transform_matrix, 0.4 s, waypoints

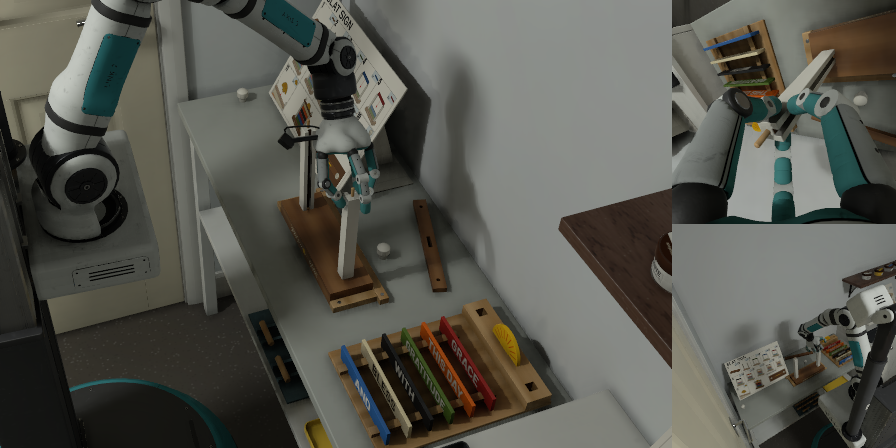R 519 -35 231, 1 -48 -88, 92 34 -18, 58, tips 0 -18 146, 18 -5 146, 42 58 147, -14 17 148, -68 -22 147. Base. Camera 55 -1212 1360, 26 68 -69, 95 -32 4
matrix: -0.390 0.921 0.006 0.519 0.805 0.344 -0.483 -0.035 -0.447 -0.184 -0.875 0.231; gripper: 0.058; thumb: 0.000 -0.018 0.146; index: 0.018 -0.005 0.146; middle: 0.042 0.058 0.147; ring: -0.014 0.017 0.148; little: -0.068 -0.022 0.147
base: 0.000 0.000 0.000

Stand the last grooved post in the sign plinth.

matrix: -0.389 0.921 0.007 0.519 0.806 0.344 -0.482 -0.035 -0.446 -0.182 -0.876 0.226; gripper: 0.043; thumb: 0.000 -0.016 0.146; index: 0.017 -0.006 0.146; middle: 0.042 0.058 0.146; ring: -0.012 0.013 0.146; little: -0.069 -0.022 0.147
